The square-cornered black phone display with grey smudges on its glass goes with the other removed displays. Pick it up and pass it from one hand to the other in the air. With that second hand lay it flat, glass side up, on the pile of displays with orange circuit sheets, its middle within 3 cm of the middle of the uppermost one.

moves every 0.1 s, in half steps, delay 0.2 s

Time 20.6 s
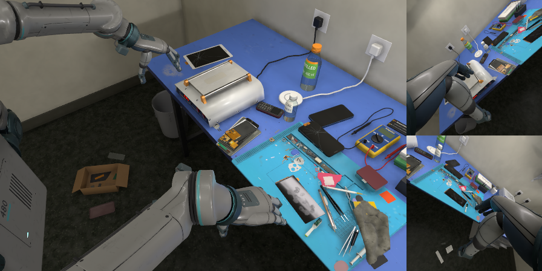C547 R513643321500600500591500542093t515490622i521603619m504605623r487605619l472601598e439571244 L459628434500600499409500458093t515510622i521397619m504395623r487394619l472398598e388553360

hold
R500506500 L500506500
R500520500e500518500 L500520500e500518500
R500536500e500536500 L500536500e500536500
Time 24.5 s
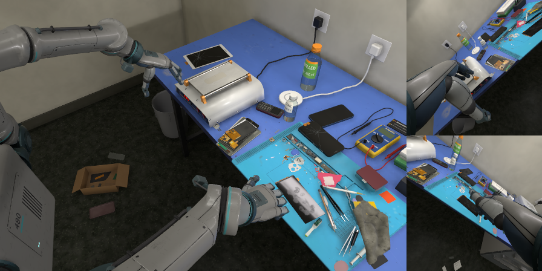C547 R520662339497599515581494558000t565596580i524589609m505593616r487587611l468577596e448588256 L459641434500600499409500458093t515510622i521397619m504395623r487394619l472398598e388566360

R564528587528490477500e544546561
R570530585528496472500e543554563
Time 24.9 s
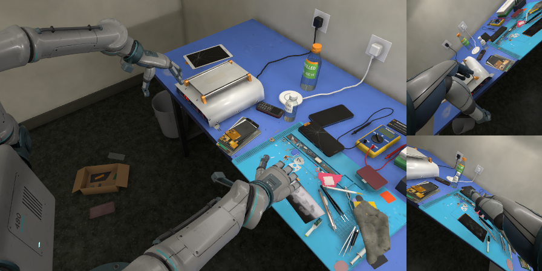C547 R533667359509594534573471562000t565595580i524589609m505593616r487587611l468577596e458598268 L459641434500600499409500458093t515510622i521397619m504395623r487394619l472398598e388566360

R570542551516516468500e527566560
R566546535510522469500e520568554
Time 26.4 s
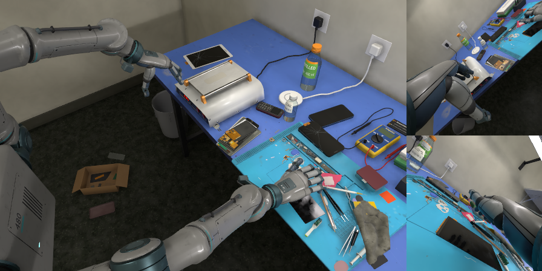C547 R560691370555580526572440533000t565595580i524589609m505593616r487587611l468577596e464628292 L459641434500600499409500458093t515510622i521397619m504395623r487394619l472398598e388566360

R499526498
R497534497500498500500
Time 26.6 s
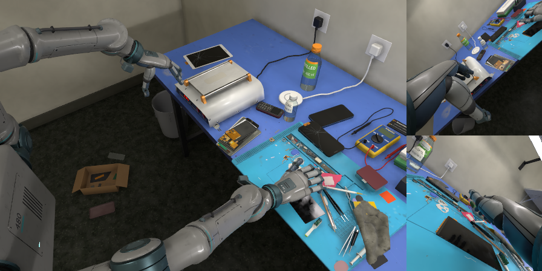C547 R560692370555580526572440533000t565595580i524589609m505593616r487587611l468577596e464629292 L459641434500600499409500458093t515510622i521397619m504395623r487394619l472398598e388566360

R495536498
R499530498
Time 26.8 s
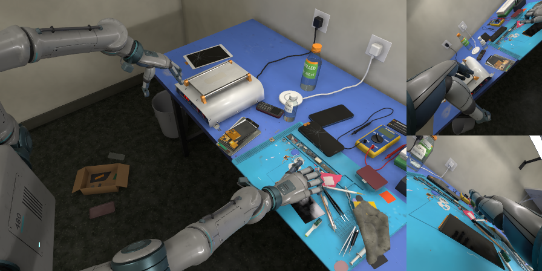C547 R560695369555580526572440534000t565595580i524589609m505593616r487587611l468577596e465632293 L459641434500600499409500458093t515510622i521397619m504395623r487394619l472398598e388566360

R500522500
R498516501
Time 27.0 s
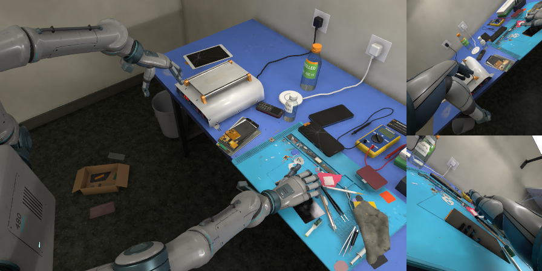C547 R559698369555580526572440534000t565595580i524589609m505593616r487587611l468577596e465633293 L459641434500600499409500458093t515510622i521397619m504395623r487394619l472398598e388566360

R500510500
hold
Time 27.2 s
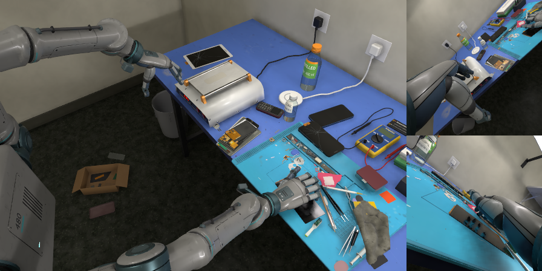C547 R559701369554580526572440534000t565595580i524589609m505593616r487587611l468577596e464635293 L459641434500600499409500458093t515510622i521397619m504395623r487394619l472398598e388566360

R498506501
hold
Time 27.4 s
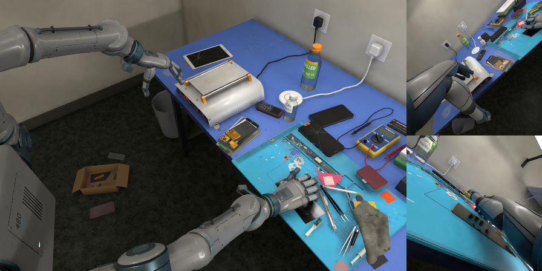C547 R560702369555580526572440534000t565595580i524589609m505593616r487587611l468577596e464636294 L459641434500600499409500458093t515510622i521397619m504395623r487394619l472398598e388566360

R497506499
R492504496500502500500
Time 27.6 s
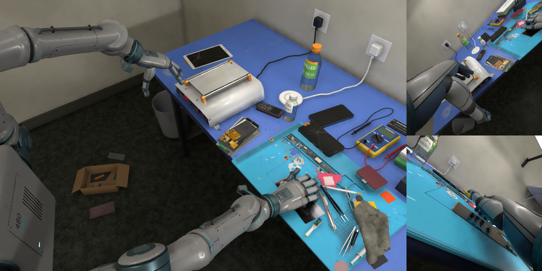C547 R559702369555580526572440534000t565595580i524589609m505593616r487587611l468577596e464636294 L459641434500600499409500458093t515510622i521397619m504395623r487394619l472398598e388566360

R483506494500506500500
R476504492500508500500
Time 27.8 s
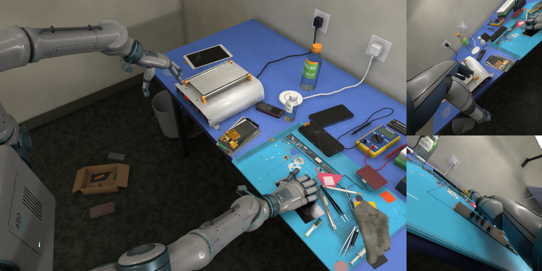C547 R559703369555580526572439534000t565595580i524589609m505594616r487587611l468577596e464636293 L459641434500600499409500458093t515510622i521397619m504395623r487394619l472398598e388566360

R471504490498508501500m500498500
R468504488498510501500m500497500r500498499
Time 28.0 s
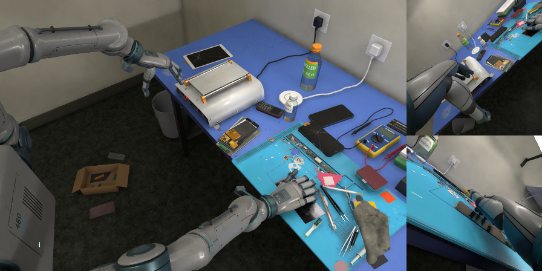C547 R557703368556579525573439532000t565595580i524589609m505595616r486588611l468577596e464634293 L459641434500600499409500458093t515510622i521397619m504395623r487394619l472398598e388566360

R468504488500510500500
R466504489500510500500m500496500
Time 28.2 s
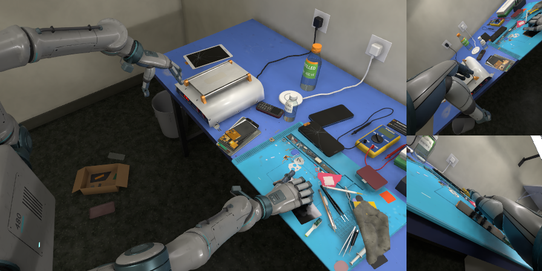C547 R554703367556579523574439530000t565595580i524589609m505595616r486589611l468577596e465631292 L459641434500600499409500458093t515510622i521397619m504395623r487394619l472398598e388566360

R468504488498510501500r500498500
R468504488499510503500m501495499r500498500
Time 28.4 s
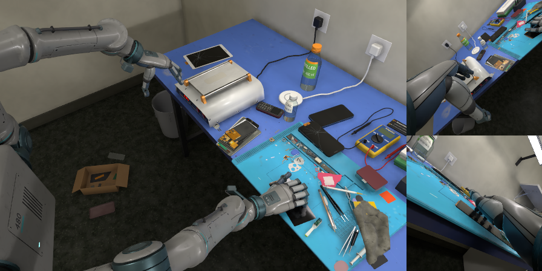C547 R550703366558579521574439527000t565595580i524589609m505595616r486588610l468577596e465628292 L459641434500600499409500458093t515510622i521397619m504395623r487394619l472398598e388566360

R470506488501508502500
R475506490500506500500m500495500r500498501
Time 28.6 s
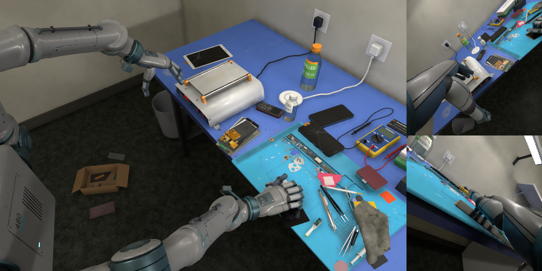C547 R548703365558579519575439525000t565595580i524589609m505595616r486588610l468577596e464627292 L459641434500600499409500458093t515510622i521397619m504395623r487394619l472398598e388566360

R483506494498506501500m500495500r500497501
hold
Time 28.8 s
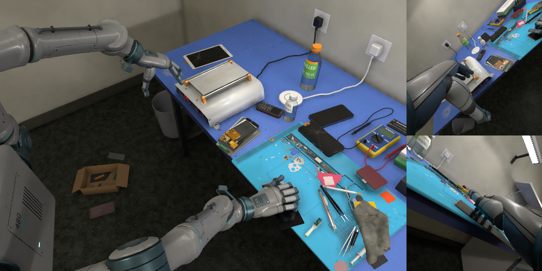C547 R544703363559579517576439522000t565595580i524589609m505594615r486588610l468577596e464625292 L459641434500600499409500458093t515510622i521397619m504395623r487394619l472398598e388566360

Ri500499500
R498504501501500502500m499494500
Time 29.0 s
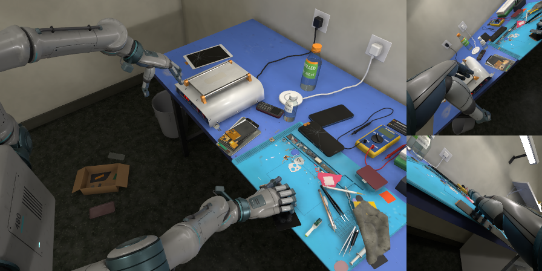C547 R543703363559579516576439521000t565595580i524589609m505594616r486588611l468577596e464624292 L459641434500600499409500458093t515510622i521397619m504395623r487394619l472398598e388566360

hold
R500498500500500500500m499494500r500496499
R500494500
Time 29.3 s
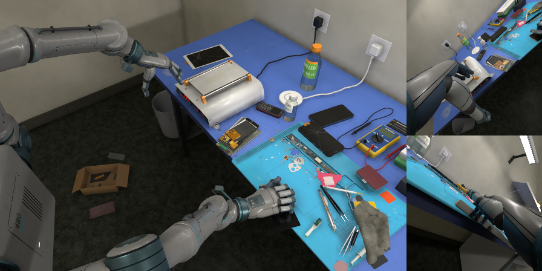C547 R542703363559579516576439521000t565595580i524589609m505594616r486588611l468577596e464624292 L459641434500600499409500458093t515510622i521397619m504395623r487394619l472398598e388566360

R499486498m500495500
R496474495501500497500r500501500
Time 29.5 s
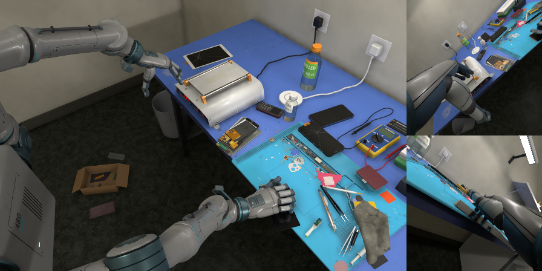C547 R542702363559579515576439521000t565595580i524588609m504591616r486585610l468577596e464623292 L459641434500600499409500458093t515510622i521397619m504395623r487394619l472398598e388566360

R493468486500500489500m500502500
R481476473499500479500m500504500r500502500
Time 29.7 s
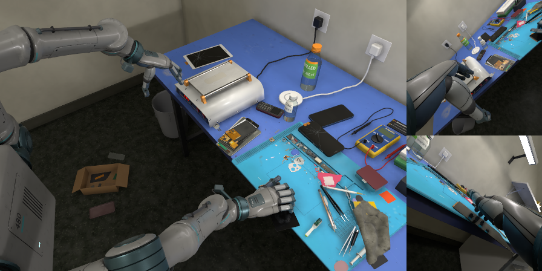C547 R542701362559579515576439521000t565595580i524588609m504588616r486584610l468577596e464622292 L459641434500600499409500458093t515510622i521397619m504395623r487394619l472398598e388566360

R473488461498500473500m500504500
R469492458499500468500
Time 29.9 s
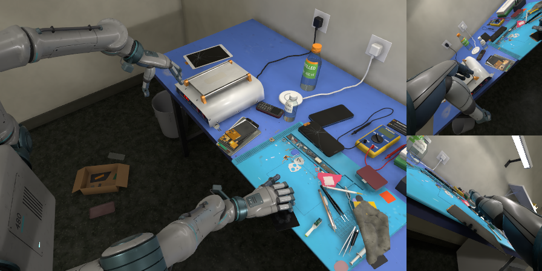C547 R540697359566574515571433521000t565595580i524588609m504590616r486586610l468577596e463618291 L459641434500600499409500458093t515510622i521397619m504395623r487394619l472398598e388566360

R469492456500502466500
R469494456500502466500
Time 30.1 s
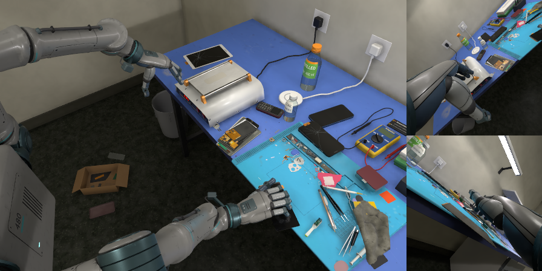C547 R537696354574566515563425522000t565595580i524588609m504592616r486586610l468577596e463617292 L459641434500600499409500458093t515510622i521397619m504395623r487394619l472398598e388566360

R469496458498500467500
R471500462498500467500e492516535
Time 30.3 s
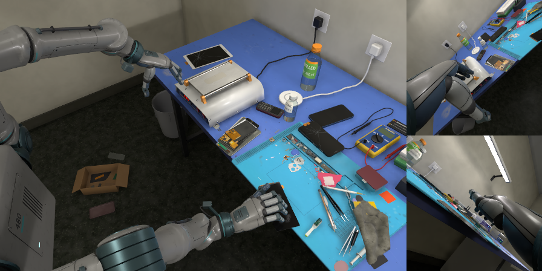C547 R534694350581556515553418521000t565595580i524588609m504592616r486587610l468577596e462616295 L459641434500600499409500458093t515510622i521397619m504395623r487394619l472398598e388566360

R476504469500498466500e491528540
R480510480500496466500e490544547
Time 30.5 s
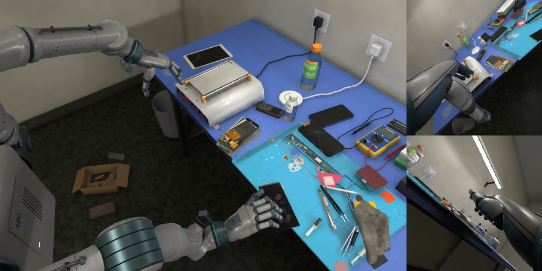C547 R531693345588546515542412522000t565595580i524588609m504592616r486587610l468577596e461618298 L459641434500600499409500458093t515510622i521397619m504395623r487394619l472398598e388566360

R484514491500494466500
R486518497501494468500
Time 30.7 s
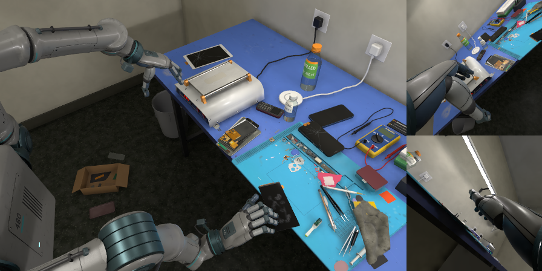C547 R529694343592535517531407522000t565595580i524588609m504592616r486587610l468577596e460622303 L459641434500600499409500458093t515510622i521397619m504395623r487394619l472398598e388566360

R487516499502494471500e490560529
R489512500501496478500e495546515
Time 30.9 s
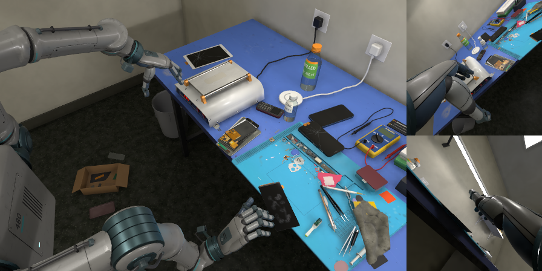C547 R528695342595523519519404522000t565595580i524588609m504592616r486587610l468577596e458628308 L459641434500600499409500458093t515510622i521397619m504395623r487394619l472398598e388566360

R495508498499498485500e497528503
Re499516503
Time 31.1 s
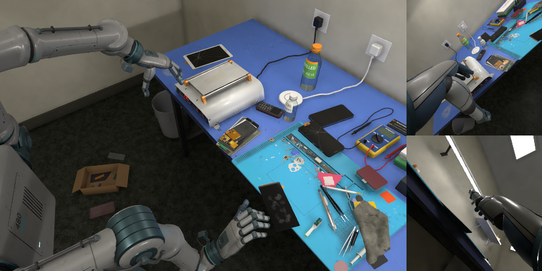C547 R526696342597515521510403522000t565595580i524588609m504592616r486587610l468577596e458633310 L459641434500600499409500458093t515510622i521397619m504395623r487394619l472398598e388566360

L500500500
hold
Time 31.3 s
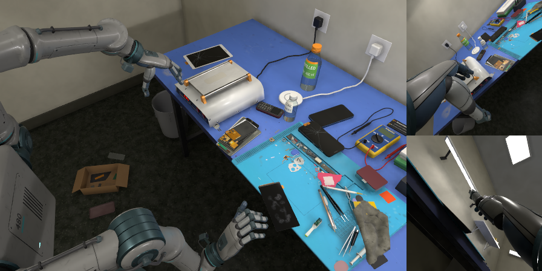C547 R526696342597512521507403523000t565595580i524588609m504592616r486587610l468577596e457635310 L459640434500600499409500458093t515510622i521397619m504395623r487394619l472398598e388566360

hold
Rt501499501i500501501
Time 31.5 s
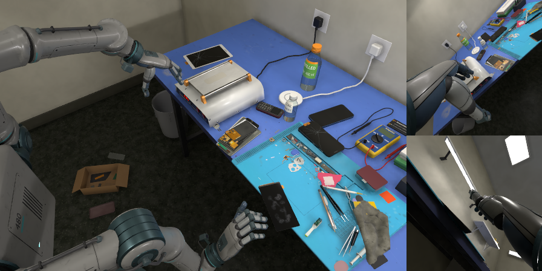C547 R526697342597512521507403523000t565595580i524588609m504592616r486587610l468577596e457635310 L459641434500600499409500458093t515510622i521397619m504395623r487394619l472398598e388566360

Rt509485510i500504505m500502501r500497500
Rt508455528i500509509m501506504r500484499l501493500
Rt486428540i500511508m501506505r502462489l505477496
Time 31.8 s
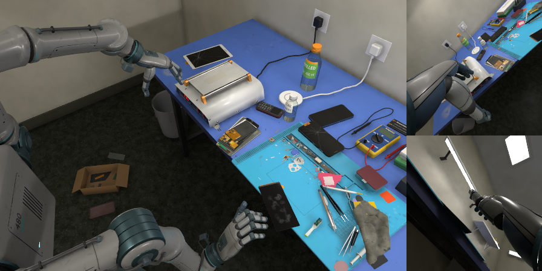C547 R526697342597512521507403523000t567592582i524590611m504593616r486586610l468577596e457635310 L459641434500600499409500458093t515510622i521397619m504395623r487394619l472398598e388566360

Rt447414531i500510504m502510505r504453473l510464485
Rr505464470l511466478
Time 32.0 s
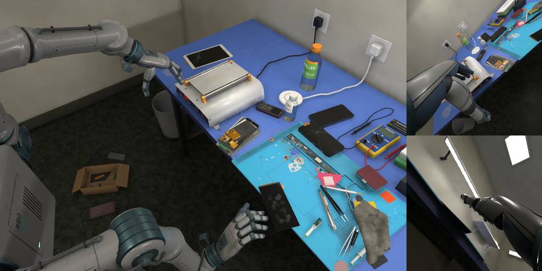C547 R526697342597512521507403523029t572554608i524598618m505598619r486568608l470567596e457635310 L459641434500600499409500458093t515510622i521397619m504395623r487394619l472398598e388566360

Rt466467501m501505502r502485482l511481481
Rt487486497r501496492l507493490
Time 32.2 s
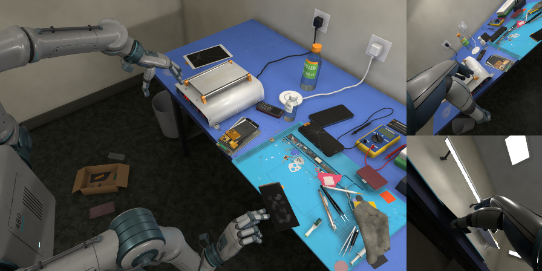C547 R526697342597512521507403523085t531504625i524603619m506604622r490537587l475540583e457635310 L459641434500600499409500458093t515510622i521397619m504395623r487394619l472398598e388566360

Rt493494498r500499497l502498496
R501500502t495506498i500492502m500489500r501498497l502499497
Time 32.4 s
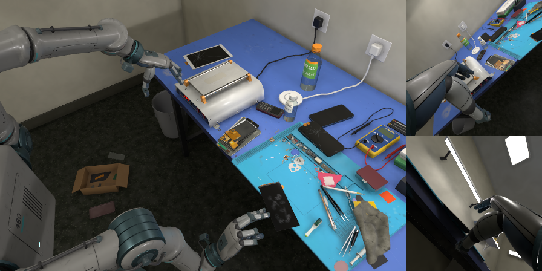C547 R526697342597512521507403523093t520493624i524603619m507605623r491534581l480533574e457635310 L459641434500600499409500458093t515510622i521397619m504395623r487394619l472398598e388566360

R507498502t497511499i500489503m500488500
R514498503501500497500t499510500m500489500r500499499
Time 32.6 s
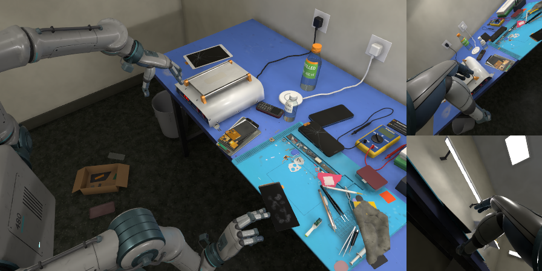C547 R526697342597512521507403523093t516493623i524602620m507603623r491533579l481533572e457635310 L459641434500600499409500458093t515510622i521397619m504395623r487394619l472398598e388566360

R521498505t499511500i500488502m500488500
R524498506t500511500i500480501m500488500
